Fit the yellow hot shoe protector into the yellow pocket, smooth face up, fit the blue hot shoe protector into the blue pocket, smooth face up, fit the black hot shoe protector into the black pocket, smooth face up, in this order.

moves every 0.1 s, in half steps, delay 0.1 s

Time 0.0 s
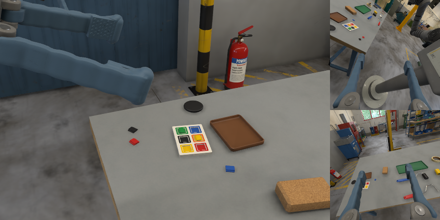C534 R488538331590535527529501404124e390575269 L415576471521541411416460462124e332595533

hold
Re505508505
Re515520514
Re523530524
Re528536530
Re530536533
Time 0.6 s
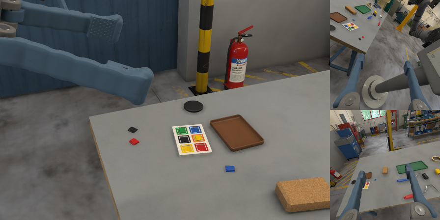C534 R488538331590535527529501404124e393579273 L415576471521541411416460462124e332595533

R503502504500500500460e530534533
R509514519500500502460e527518524
R517530542499500506460e522498510
R528550568500502510460e524478500
R536564587500502512460e532460496
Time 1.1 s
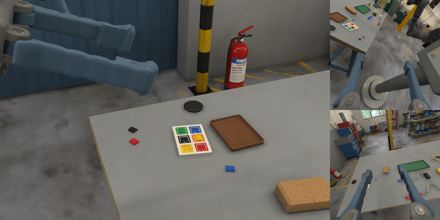C534 R490543337589537527528502404081e399582277 L415576471521541411416460462124e332595533

R542572598500502514460e540450499
R542578602500502514500e552452509
R542580602500502514500e564474529
R542582602500502514500e573508556
R544582600498502514500e575538582
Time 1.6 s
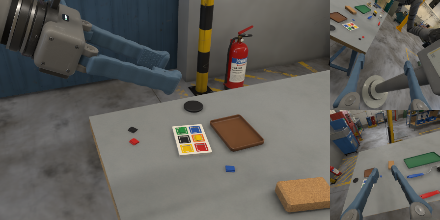C534 R498557356585546525526505404041e408574278 L415576471520541411416460462124e332595533

R542584602499502516500e576552598
R540584599496502525500e578544608
R535582593494502536500e579526616
R532582590489504543500
R531582586488504545500
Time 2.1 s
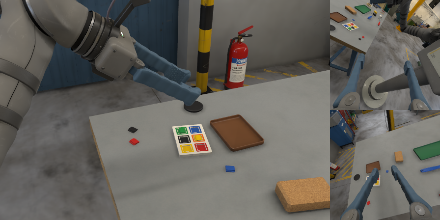C534 R508577378574564521522507403041e428582304 L415576471520541411416460462124e332595533

R531584584488504545500
R531586582490504544500
R528588580490504544500
R526590579490504544500e540488623
R525592575488504545500
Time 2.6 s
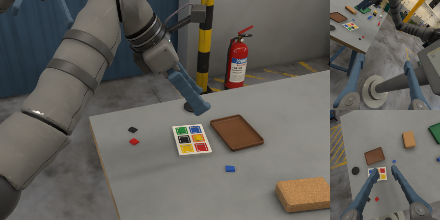C534 R514594394551585513518505402041e438581324 L415576471520541411416460462124e332595533

R525592573487504543500
R521584561489504539500
R517574550491504532500
R512556536494504523500
R508542525495504515500
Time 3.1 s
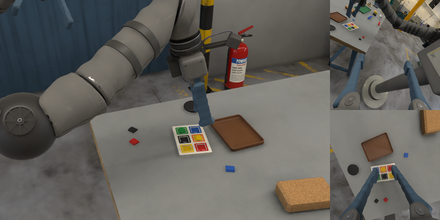C534 R519612408524597504514501401041e444575350 L415576471520541411416460462124e332595533

R504524513497502509500
hold
hold
hold
hold
R500518500500500498479
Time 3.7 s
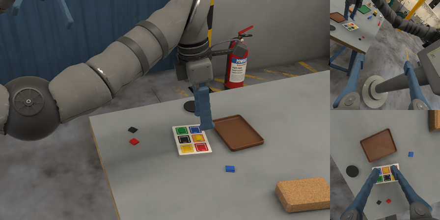C534 R519616411518598503513500401041e445573358 L415576471521541411416460462124e332595533

R498536500500498500500
R496552501
R496554501500498500500
R498546500
R498536498
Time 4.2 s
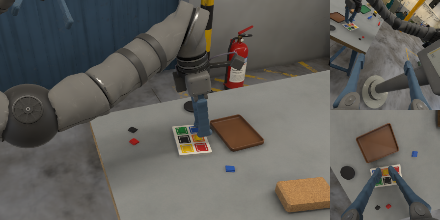C534 R519625411519598503514500401020e443577357 L415576471521541411416460462124e332595533

R500526498
R500518500
R500514500
R500514500
R500514500500500500492
hold
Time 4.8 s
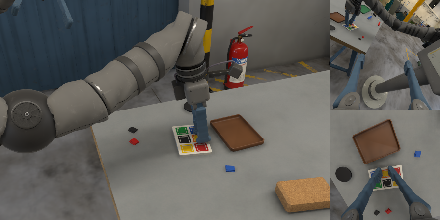C534 R519628411519598503514500401020e443578357 L415576471521541411416460462124e332595533

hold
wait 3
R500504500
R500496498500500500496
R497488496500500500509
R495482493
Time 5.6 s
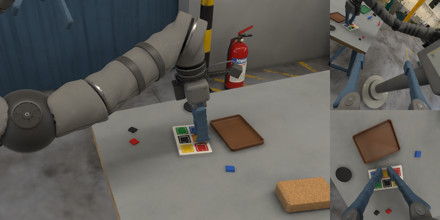C534 R519628411519598503514500401014e443578356 L415576471521541411416460462124e332595533

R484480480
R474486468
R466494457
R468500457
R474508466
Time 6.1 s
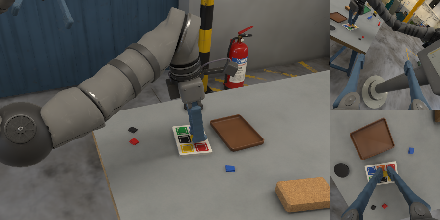C534 R514625405520598503514500401015e441582347 L415576471521541411416460462124e332595533

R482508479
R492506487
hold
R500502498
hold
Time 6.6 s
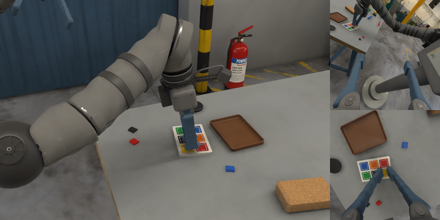C534 R511626401519598503514500401013e440583344 L415576471521541411416460462124e332595533

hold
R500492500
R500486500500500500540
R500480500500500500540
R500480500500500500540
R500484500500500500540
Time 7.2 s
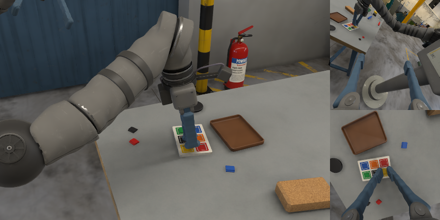C534 R511624401519598503514500401013e441582344 L415576471521541411416460462124e332595533

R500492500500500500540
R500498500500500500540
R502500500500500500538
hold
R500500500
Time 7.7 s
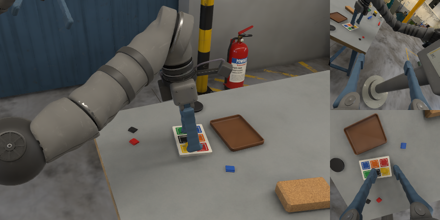C534 R512622401519598503514500401053e441582344 L415576471521541411416460462124e332595533

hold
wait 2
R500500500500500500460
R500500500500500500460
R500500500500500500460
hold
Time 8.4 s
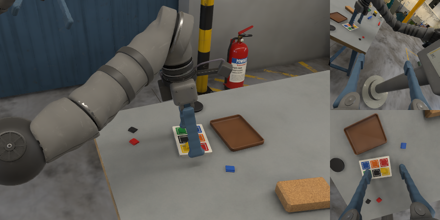C534 R511622401519598503514500401087e441582343 L415576471521541411416460462124e332595533

R500500500500500500460
R500500500500500500470
hold
hold
hold
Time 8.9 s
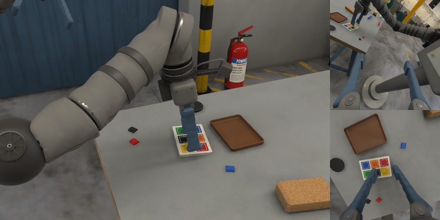C534 R511622401519598503514500401043e441582343 L415576471521541411416460462124e332595533

hold
hold
R505506503500504500500
R508510509500508502500
R510518510500510502500
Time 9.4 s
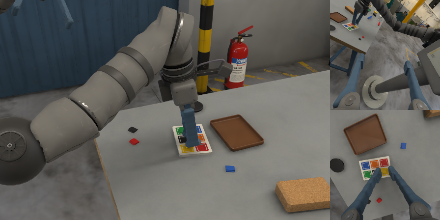C534 R512623401519598503513500401022e441582344 L415576471521541411416460462124e332595533

R510522510500510502500
R505524507
R503522506500504500500
R500516502
R500514500
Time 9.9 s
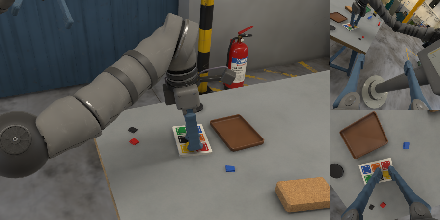C534 R513628403518598502508500400022e441582347 L415576471521541411416460462124e332595533

R500510500
hold
hold
R500508500500500500493
hold
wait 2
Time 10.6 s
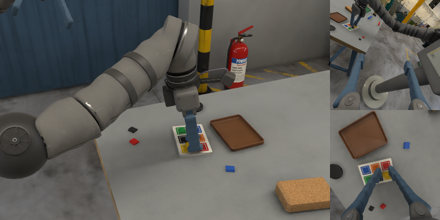C534 R513628403518598502508500400017e441582347 L415576471521541411416460462124e332595533

hold
hold
R500502498
R500496498
R500490498
R497488496500498500500
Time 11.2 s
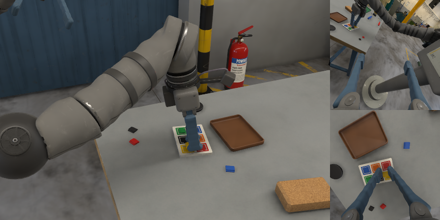C534 R513628403518598502507500400017e441582347 L415576471521541411416460462124e332595533

R495488493500494500500
R492494489500490500500
R492498487
R494502491500494500500
R497502496
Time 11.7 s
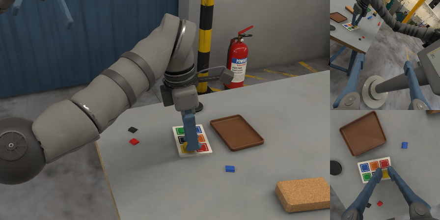C534 R512626401518598502512500401017e441583345 L415576471521541411416460462124e332595533

hold
hold
R500504500500498502500
R500506500
R500506500
R500506500
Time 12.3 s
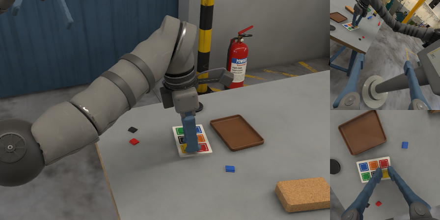C534 R512627401518598503514501401017e441583344 L415576471521541411416460462124e332595533

hold
R500504500
hold
hold
hold
R500500500500500500505
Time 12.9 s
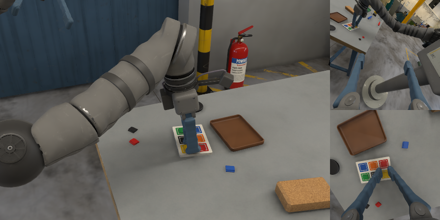C534 R512628401518598503514501401017e441583344 L415576471521541411416460462124e332595533

hold
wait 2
R500500500
R500492500
R498484500
R498478500
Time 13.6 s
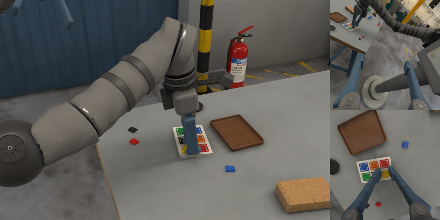C534 R512627401518598503514501401022e441583344 L415576471521541411416460462124e332595533

R496476499500500498518
R496478499
R496482499
R496488499
hold
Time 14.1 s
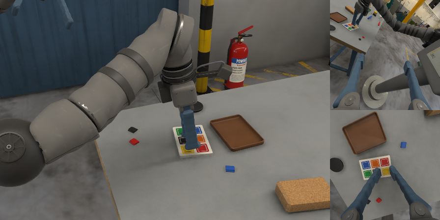C534 R511623401519598503514500401040e441582343 L415576471521541411416460462124e332595533

hold
hold
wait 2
R516488489500506502500
R538478475499512504500
R569478451499520506500
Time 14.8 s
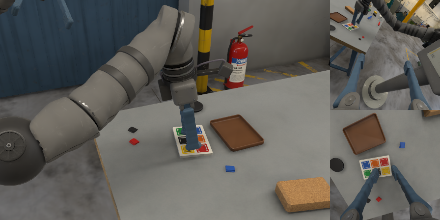C534 R513621399518598502511500401040e442580344 L415576471521541411416460462124e332595533

R588488436499526506500
R589502431501526506500
R581514439501524504500
R557522457500518502500
R540524471498514498500
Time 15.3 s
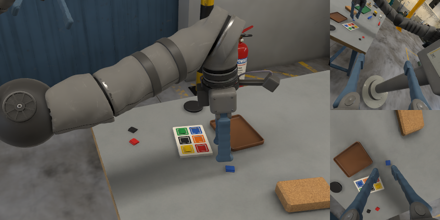C534 R529621388512599500495501400040e446569350 L415576471521541411416460462124e332595533

R522518484498508498500
hold
hold
hold
hold
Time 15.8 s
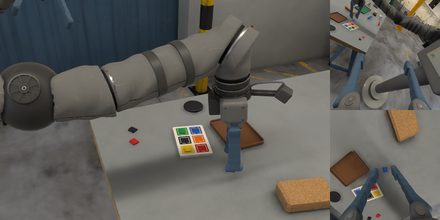C534 R533623385512599499490500400040e448565354 L415576471521541411416460462124e332595533

R508516501500502498478
R514528500
R514534500
R510530500500500500500
R506522501
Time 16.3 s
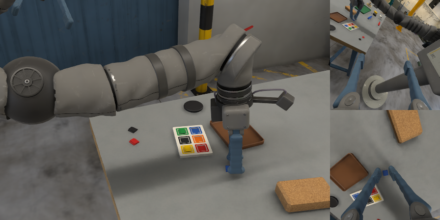C534 R535628385513599498489500401018e448564357 L415576471521541411416460462124e332595533

R502516502
hold
R500508498
hold
hold
R500508498500500500491
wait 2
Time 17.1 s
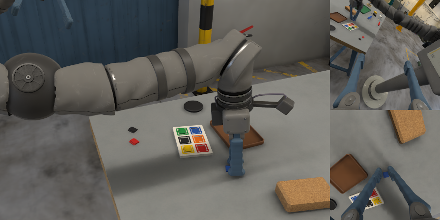C534 R535629385513599499490500401018e448564358 L415576471521541411416460462124e332595533

hold
hold
hold
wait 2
R500502500500500500507
R500494500
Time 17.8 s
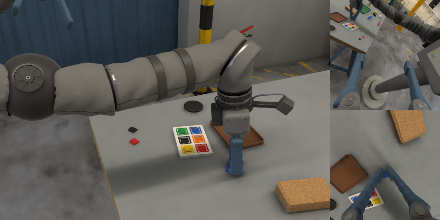C534 R535630385513599499490500401012e448564358 L415576471521541411416460462124e332595533

R500486500500502500500
R500478500500504500500
R497478507500512500500
R492482514500522500500
R484488525500532500500
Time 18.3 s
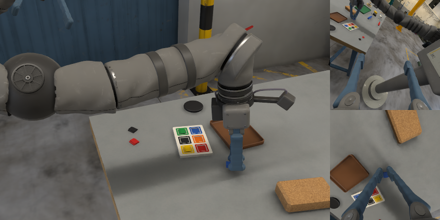C534 R535626385513599498486500401012e448563358 L415576471521541411416460462124e332595533

R479490532500540500500
R476494535500546502500
R476494537500548502500
R476496537500548502500
R476496539498548500500
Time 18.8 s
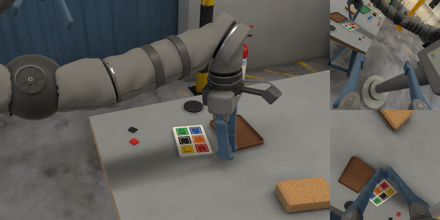C534 R530624393511599494453500412012e447565361 L415576471521541411416460462124e332595533

R476498537498548500500
R476500539500548500500
R476500537500548500500
R476500537500546500500
R476500537500546500500
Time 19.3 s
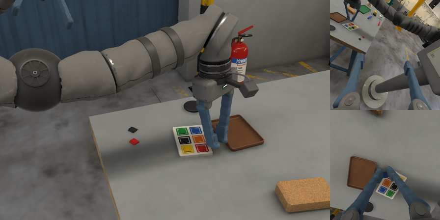C534 R525624401509599490425500434012e446565368 L415576471521541411416460462124e332595533

R476502539500548500500
R474502539500548500500
R474502539500548500500
R476504537500548500500
R476504537500546502500
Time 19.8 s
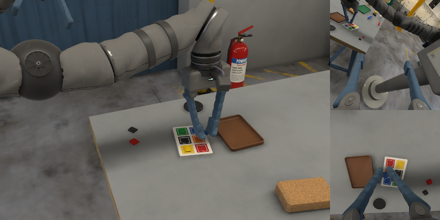C534 R519625409505599488407501464012e444564375 L415576471521541411416460462124e332595533

R479506532500540502500
R482506525500532500500
R489508516500522500500
R492508514500514500500
hold
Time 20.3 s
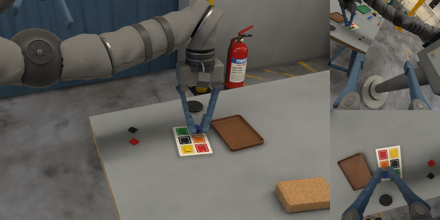C534 R516626414502599487401500486012e443562381 L415576471521541411416460462124e332595533

hold
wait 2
R500504500
R502506500
R502508500
R502506500
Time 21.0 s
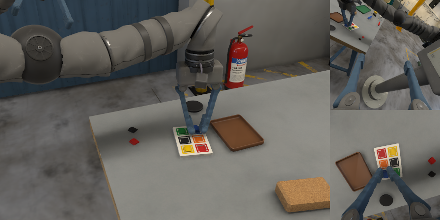C534 R516627415501599487401500487012e442561381 L415576471521541411416460462124e332595533

hold
R500504500
hold
hold
hold
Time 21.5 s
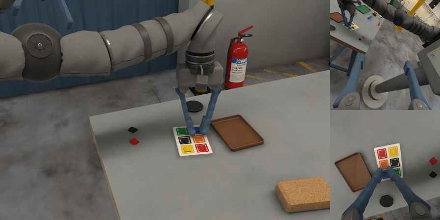C534 R516628415502599487401500487012e442561382 L415576471521541411416460462124e332595533

hold
hold
R498500502
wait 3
R500498498
R500498498500498500510
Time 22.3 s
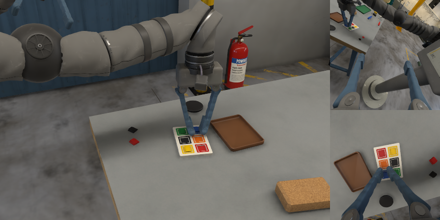C534 R516628415501599487401500487012e442561382 L415576471521541411416460462124e332595533

R502498498500498500505
hold
hold
hold
hold
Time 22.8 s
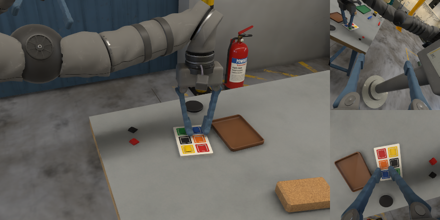C534 R516628415502599487401500487017e442561382 L415576471521541411416460462124e332595533

hold
R500492500
R500484500
R498478502
R499476504500500500523
R499478506
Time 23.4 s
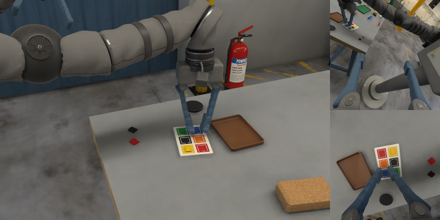C534 R516626415502599487401500486017e443561381 L415576471521541411416460462124e332595533

R499482506
hold
hold
R500498500
hold
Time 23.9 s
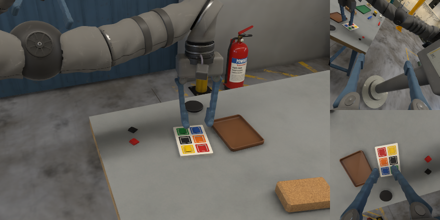C534 R516622416502599487401500487040e443560382 L415576471521541411416460462124e332595533

hold
R500500500
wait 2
R498496500500492500500
R496490501502484502500
R490486502502470502500
R484484501503462504500
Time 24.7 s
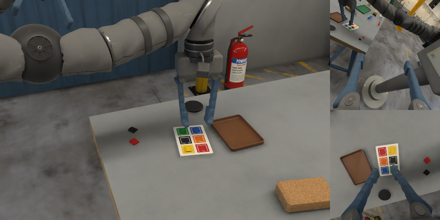C534 R515621416502599488402500478040e443562380 L415576471521541411416460462124e332595533

R478486502505456503500e502542463
R474488503505454503500
R474492503505454503500
R472492503503454504500
R472494503503454504500
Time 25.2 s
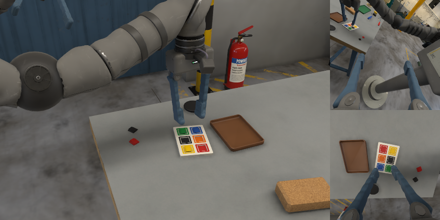C534 R510618417504600492415499447040e443571372 L415576471521541411416460462124e332595533

R472496503503454504500
R472496503504454501500
R472498503502456502500
R472496503502456502500
R470498505502454502500e499516472
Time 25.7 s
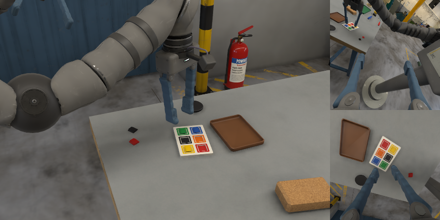C534 R504617417505600496437500422040e441578368 L415576471521541411416460462124e332595533

R472498505504454501500e504510463
R472500503504454501500e507504456
R472500503502454502500e507500458
R470500505502454500500e507498458
R472500503502454500500e505498460
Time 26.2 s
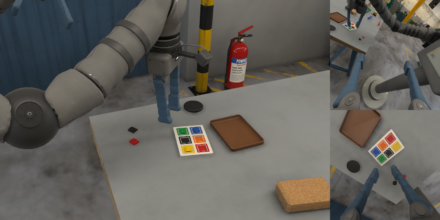C534 R499617418506600499464502407040e442580361 L415576471521541411416460462124e332595533

R470500505504454499500e500506465
R472502503504454499500
R472502503504454497500
R472504503502454498500
R470504505502456498500e494512479
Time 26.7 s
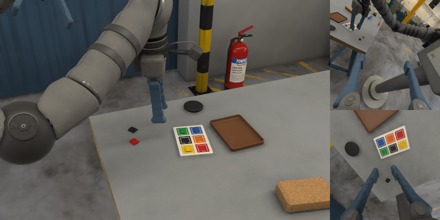C534 R492617419508600504498504400040e442581354 L415576471521541411416460462124e332595533

R472502505502456498500e497504474
R472504503502454498500
R472504503501454496500
R472506503501454496500
R472506505501454496500
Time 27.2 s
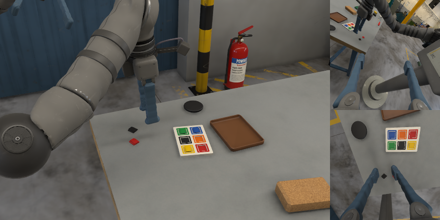C534 R486618420509599507532504405040e440584349 L415576471521541411416460462124e332595533

R472508505501454496500
R472508505501454496500
R472508503501456494500
R474512503501456494500
R476514504501456494500e479532496
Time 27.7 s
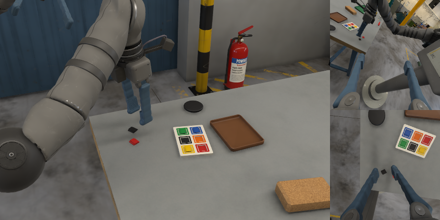C534 R480620421510599512564503424040e437590346 L415576471521541411416460462124e332595533

R480516503501460494500e480532500
R484514503501466494500e480528501
R490512502501474496500
R496510501500482498500
R500506500500490498500
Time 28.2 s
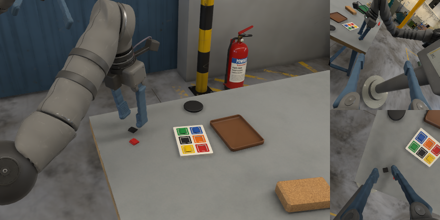C534 R477623421510598515580501440040e434595346 L415576471521541411416460462124e332595533

hold
R500502500500498500500
hold
hold
hold
